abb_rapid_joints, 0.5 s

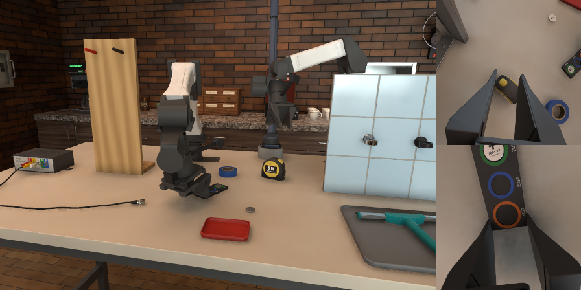R joints 5 44 72 76 81 37, 423 -217 14, -21 14 -97, 55 84 0, 43. L joints 81 5 103 68 131 -92, 252 20 175, 65 6 -75, 13 -99 4, 29. Camera 1183 -95 333, -97 -10 -24, -10 99 0
T_ROB_R: MoveAbsJ [4.7,44.3,71.9,75.5,81.1,37.0], vmax, fine, tool0;
T_ROB_R: g_MoveTo 43.4;
T_ROB_L: MoveAbsJ [80.7,5.0,103.0,68.2,130.8,-92.1], vmax, fine, tool0;
T_ROB_L: g_MoveTo 29.0;

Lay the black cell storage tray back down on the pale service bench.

T_ROB_R: MoveAbsJ [4.7,44.3,72.0,75.6,80.9,37.0], vmax, fine, tool0;
T_ROB_R: g_MoveTo 61.2;
